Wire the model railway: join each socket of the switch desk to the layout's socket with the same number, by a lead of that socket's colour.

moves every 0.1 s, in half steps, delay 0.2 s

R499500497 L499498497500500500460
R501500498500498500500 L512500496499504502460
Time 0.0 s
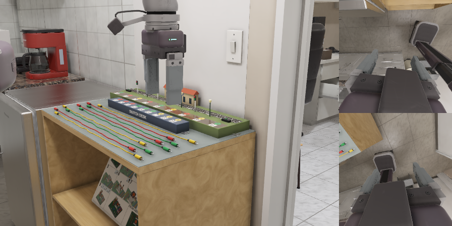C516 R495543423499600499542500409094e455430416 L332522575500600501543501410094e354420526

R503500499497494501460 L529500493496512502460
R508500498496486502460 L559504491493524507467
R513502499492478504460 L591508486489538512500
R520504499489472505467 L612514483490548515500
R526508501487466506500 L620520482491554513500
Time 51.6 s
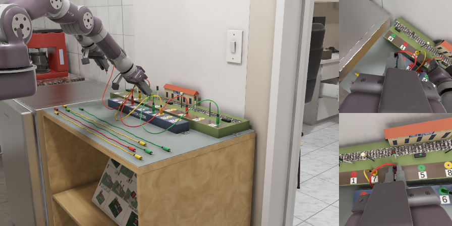C516 R478585628550575544566500425010e425506549 L430558646529574561591500458009e372469580

hold
hold
R499498494
R500498493 L501498496
hold
hold
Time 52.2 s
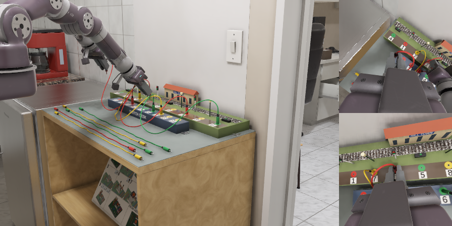C516 R478585628550575544566500425010e425506548 L430558646528574561591500458009e372469580

hold
R498502499
R498506499
R498508499
R499508497
R499508497
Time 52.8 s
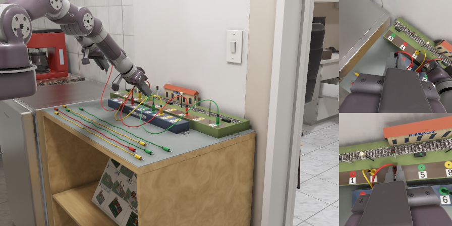C516 R478586628550575544566500425010e425507549 L430558646528574561591500458009e372469580

R499508497
R499506497
R498504496
R498502496
hold
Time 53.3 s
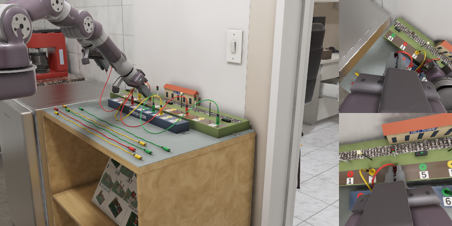C516 R478589628550575544566500425009e425509549 L430558646528574561591500458009e372469580

hold
R499508494
R499516494
R499522494499500502500
R497522493498500503500
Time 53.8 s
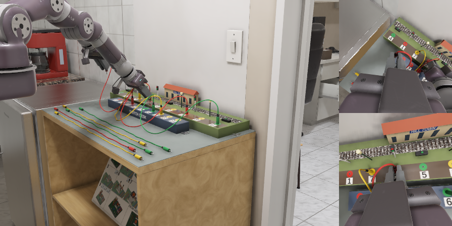C516 R478590628551574544566500425009e425511548 L430558645528574561591500458009e372469580

R498524492
R498526492
R498520492
hold
hold
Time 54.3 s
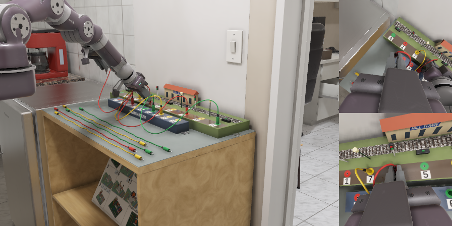C516 R478592628551574544566500425010e425513549 L430558645528574561591500458009e372469580

R497514493496500502500
R499508494499500502500
R498502496
R499498497499500502512
R499496497
hold
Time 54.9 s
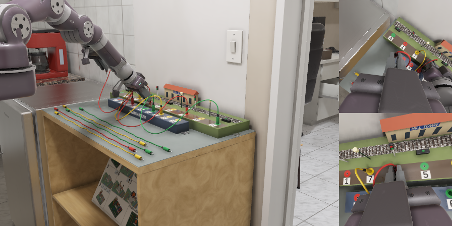C516 R478592628550574544566500425010e425512548 L430558646528574561591500458009e372469580

hold
R498494496
R493482488
R489466476498500499500
R485444454493496496500
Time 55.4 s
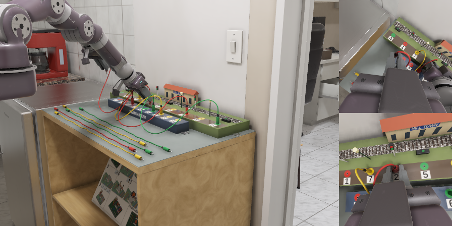C516 R478591628550574544566500425022e425510548 L430558646528574561591500458009e372469580

R483432431486492493500
R488434413472482488500
R496446401457474486500
R504458390445470482500 L510498492500502500500
R510464377438466481500 L522498486500506500500
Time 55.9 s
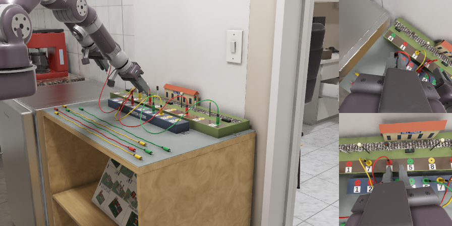C516 R474577612551577538572485433022e422488539 L430558645528574561591500458009e372469580

R515470366435466483500 L542500473500512500500
R517476355431468485500 L559504462501518498500
R520486350427472490500 L569518454501520498500
R523494350428474496500 L572532454500520500500
R528504350427476502500 L562550462500514500500
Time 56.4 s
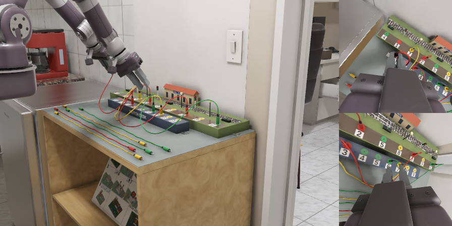C516 R477569579556583509582447477022e423470531 L440559640534574558586500449009e377472578

R530510354429480506500 L542562473498510499500
R528520360429482513500e544506505 L524564482499506497500
R526526366430482518500 L512562489
R527534376431480524500 L504554493
R528542386435478526500 L501546496
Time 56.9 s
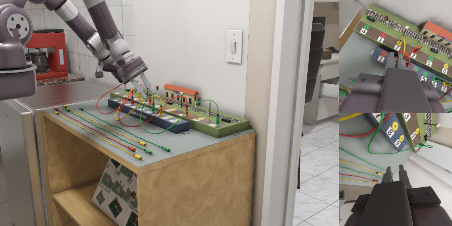C516 R485572542553579470585454527022e432469529 L452574632539574554581500441009e384485578

R527548402443478527500 L499528497
R523552419455480525500 L498516499
R520554437469486518500 L497508498
R515552452483490508500
R508542469493494503500
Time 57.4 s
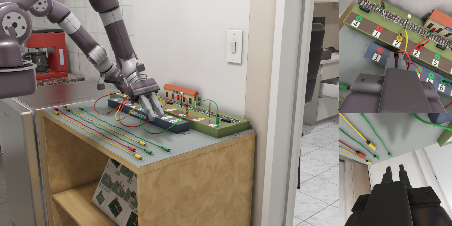C516 R491584517544569442582495557022e444484529 L453583632540574554581500441009e385492578

R505530482497498501500
R501514491
hold
R498500499 L497498501
hold
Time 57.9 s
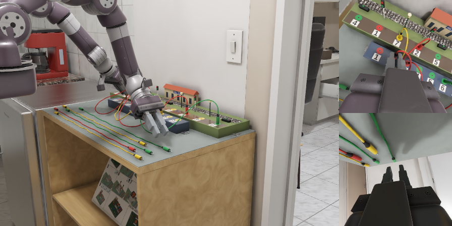C516 R493592512544567440581500559022e447490529 L453583631540574554581500441009e385492578

hold
hold
hold
R499498502 L497498501
hold
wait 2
